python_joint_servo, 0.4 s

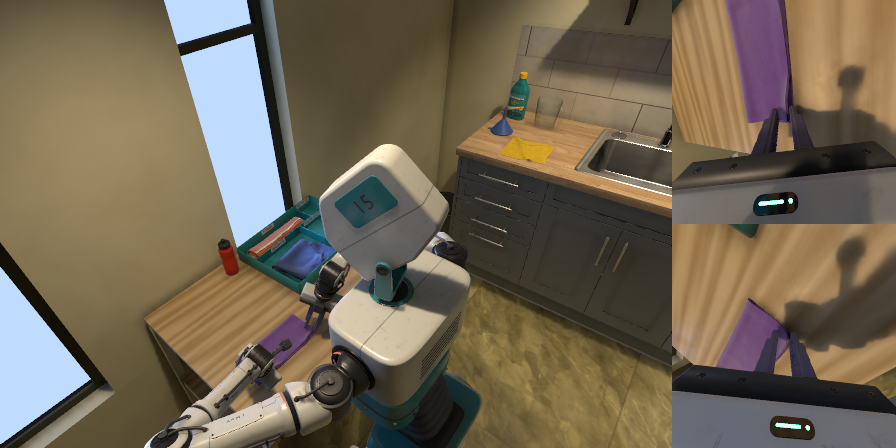R joints 88 26 -104 121 -117 68 163, 397 -13 32, 27 21 -94, -84 -42 -33, 21. L joints 99 67 -123 139 48 -56 -7, 393 210 33, 42 -18 -89, -90 -1 -43, 21. Torso joints 330. Base. Camera -289 524 1132, 55 -56 -62, -75 -66 -7
right.servo_j([1.543, 0.460, -1.818, 2.103, -2.038, 1.183, 2.847])
right.gripper.move(0.021)
left.servo_j([1.728, 1.175, -2.149, 2.425, 0.832, -0.979, -0.118])
left.gripper.move(0.021)
torso.move(0.330)
base.move(0.000, 0.000, 0.000)

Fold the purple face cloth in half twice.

right.servo_j([1.587, 0.436, -1.772, 2.046, -1.807, 1.241, 2.701])
left.servo_j([1.826, 1.157, -2.111, 2.376, 1.185, -1.027, -0.278])
